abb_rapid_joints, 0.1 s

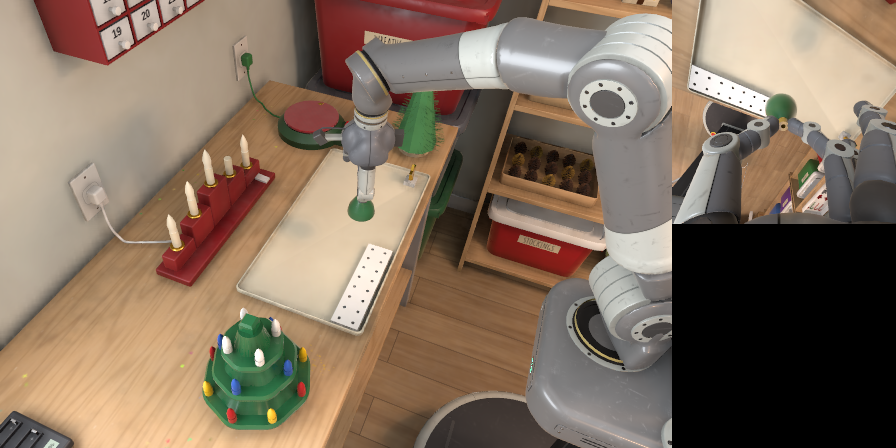R joints -23 21 -43 104 -6 69 23, 564 -129 194, 3 -7 -100, 40 -91 8, 8, tips 0 -18 175, 30 99 174, 0 14 177, -30 97 175. Torso joints 743. Camera 322 626 896, 26 -65 -72, -92 -40 3
MoveAbsJ [-22.7,20.5,-42.7,103.5,-6.4,68.8,23.5], vmax, fine, tool0;
g_MoveTo 8.3;
Set_thumb [0.0,-18.0,175.2];
Set_index [30.3,98.8,174.4];
Set_middle [0.0,13.6,177.2];
Set_ring [-30.3,97.4,175.5];
Set_torso [742.8];

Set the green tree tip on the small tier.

MoveAbsJ [-28.0,18.9,-42.0,102.4,-9.5,72.3,28.9], vmax, fine, tool0;
g_MoveTo 0.0;
Set_thumb [0.0,-7.9,171.1];
Set_index [30.3,95.2,176.4];
Set_middle [0.0,-2.1,170.2];
Set_ring [-30.3,96.1,175.4];
